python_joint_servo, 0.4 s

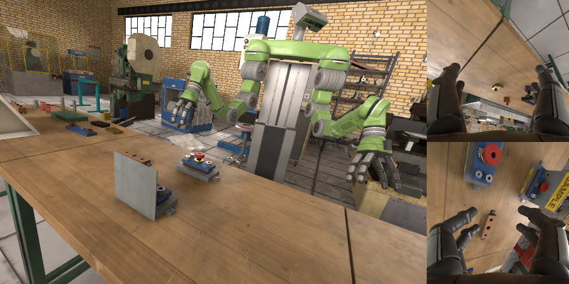R joints 29 6 43 89 131 146 91, 544 -413 184, 46 -9 -89, 89 13 44, 70, tips 18 -43 145, 18 43 145, -18 43 145, -18 -43 145. L joints 10 -12 65 70 39 -117 -35, 589 290 130, 46 9 -88, -41 90 -13, 126, tips 18 75 147, 18 -75 147, -18 -74 147, -18 74 146. Torso joints 728. Base. Camera 1269 -90 375, -93 -22 -30, -27 95 13
right.servo_j([0.510, 0.108, 0.747, 1.562, 2.284, 2.544, 1.596])
right.gripper.move(0.070)
right.move_thumb(0.018, -0.043, 0.145)
right.move_index(0.018, 0.043, 0.145)
right.move_middle(-0.018, 0.043, 0.145)
right.move_ring(-0.018, -0.043, 0.145)
left.servo_j([0.181, -0.207, 1.134, 1.220, 0.679, -2.034, -0.612])
left.gripper.move(0.126)
left.move_thumb(0.018, 0.075, 0.147)
left.move_index(0.018, -0.075, 0.147)
left.move_middle(-0.018, -0.074, 0.147)
left.move_ring(-0.018, 0.074, 0.146)
torso.move(0.728)
base.move(0.000, 0.000, 0.000)

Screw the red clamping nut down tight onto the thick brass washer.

finish()
